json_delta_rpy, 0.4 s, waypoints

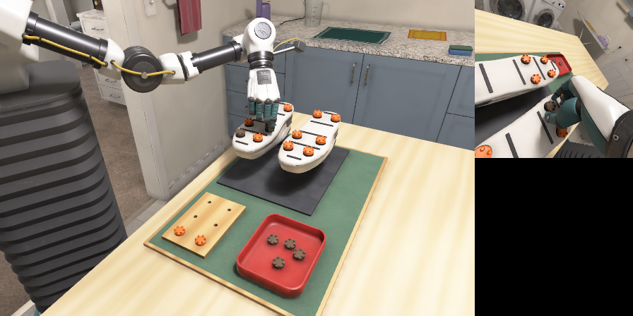R 560 -361 1017, 0 0 -100, -38 -92 0, 17, tips 15 25 124, 15 69 126, 6 44 74, -10 40 66, -22 39 60. Base. Camera 151 -1042 1445, 35 75 -56, 90 -44 -4

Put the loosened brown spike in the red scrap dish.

{"arm": {"position": {"x": 0.6, "y": 0.0, "z": 0.0}, "rotation": {"roll": 0.1, "pitch": 0.0, "yaw": 0.2}, "grip": 0.08, "thumb": {"thumb_x": 0.0, "thumb_y": 5.0, "thumb_z": 0.0}, "index": {"index_x": 0.0, "index_y": -7.0, "index_z": 0.1}, "middle": {"middle_x": -0.2, "middle_y": 0.3, "middle_z": -0.6}, "ring": {"ring_x": 0.0, "ring_y": 0.9, "ring_z": 0.1}, "little": {"little_x": 0.2, "little_y": 0.0, "little_z": 0.1}}, "base": {"forward": 0.1, "left": -0.1, "turn_left": 0.0}}
